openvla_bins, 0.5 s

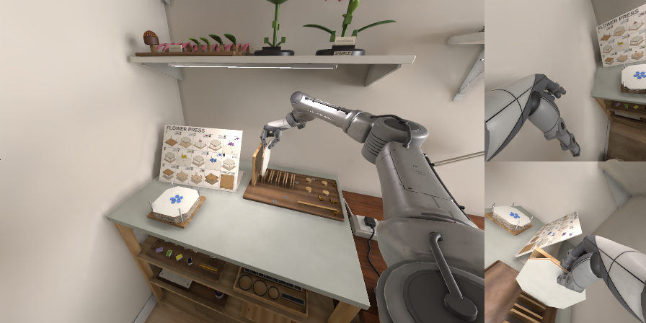R 122 -76 825, -20 81 56, -93 -34 16, 2, tips 17 40 134, 25 58 135, 6 58 135, -11 46 60. L -516 20 318, 0 86 50, 45 45 -77, 104, tips 9 10 133, 25 -112 135, 6 -113 135, -11 -113 131. Base. Head -27 30. Camera 558, 0 -86 -51

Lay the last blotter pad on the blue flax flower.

138 114 116 125 133 122 0 127 128 127 128 128 128 128 129 128 128 128 128 128 128 128 128 128 128 255 128 128 128 128 128 128 128 128 128 128 128 128 128 128 128 128 128
